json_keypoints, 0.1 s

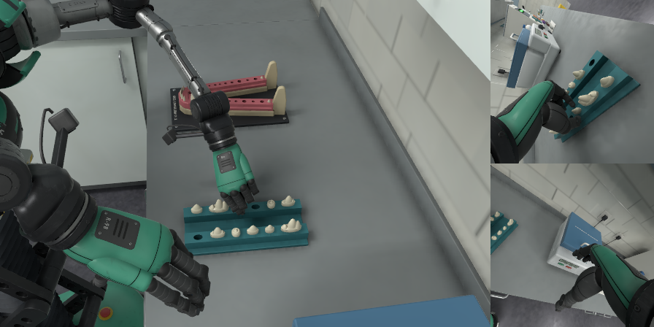R 427 -278 323, 0 0 -100, 100 0 0, 96, tips 15 -12 123, 21 106 124, 4 106 125, -13 107 122, -28 104 102. L 522 76 46, 34 5 -94, -16 99 0, 11, tips 15 -28 124, 15 -65 125, 6 -43 74, -10 -40 66, -22 -39 59. Camera 537 -549 800, -1 70 -71, 100 4 3
{"right": {"points": [426.6, -278.2, 442.9, 368.6, -278.2, 322.9, 484.6, -278.3, 322.9], "thumb": [14.9, -12.0, 123.1], "index": [21.1, 105.6, 124.2], "middle": [3.9, 106.3, 125.3], "ring": [-12.5, 106.7, 121.6], "little": [-28.2, 104.4, 102.2]}, "left": {"points": [481.1, 69.6, 158.5, 520.0, 91.2, 46.0, 524.7, 61.0, 46.0], "thumb": [15.3, -28.5, 124.5], "index": [15.2, -64.9, 125.1], "middle": [6.2, -43.2, 74.1], "ring": [-9.7, -40.1, 65.8], "little": [-21.5, -39.1, 59.0]}}

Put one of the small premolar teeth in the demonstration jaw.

{"right": {"points": [426.5, -278.2, 443.0, 368.5, -278.2, 323.0, 484.5, -278.4, 323.0]}, "left": {"points": [480.9, 69.6, 156.6, 520.0, 90.8, 44.2, 524.7, 61.1, 44.2], "thumb": [15.4, -27.8, 124.4], "index": [15.0, -64.6, 125.0], "middle": [6.2, -43.3, 74.4], "ring": [-9.7, -40.0, 65.5], "little": [-20.6, -38.9, 58.3]}}
